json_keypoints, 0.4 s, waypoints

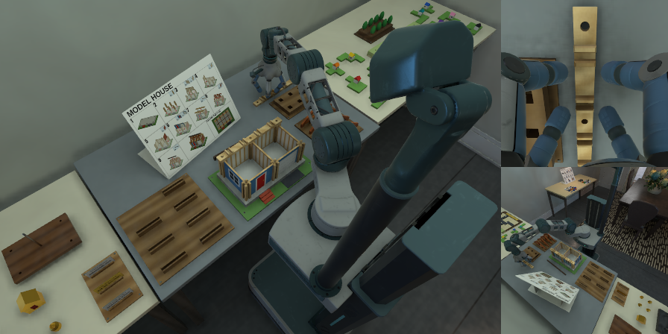R 684 -287 850, 0 0 -100, 73 -68 0, 53, tips 0 -36 157, 36 0 158, 0 36 157, -36 0 157. Base. Camera -103 470 1819, 44 -36 -82, -64 -77 0
{"arm": {"points": [684.4, -287.4, 970.2, 657.8, -262.3, 850.3, 711.1, -312.0, 850.2], "thumb": [0.0, -35.7, 157.3], "index": [35.8, 0.0, 157.5], "middle": [0.0, 36.2, 157.5], "ring": [-35.8, 0.0, 156.9]}, "base": [0.0, 0.0, 0.000]}

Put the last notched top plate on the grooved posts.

{"arm": {"points": [684.4, -287.2, 939.7, 658.0, -262.3, 819.7, 711.4, -312.2, 819.8], "thumb": [0.0, -36.4, 157.3], "index": [36.3, 0.0, 157.5], "middle": [0.0, 35.9, 157.4], "ring": [-36.4, 0.0, 156.9]}, "base": [0.2, 0.0, 0.000]}
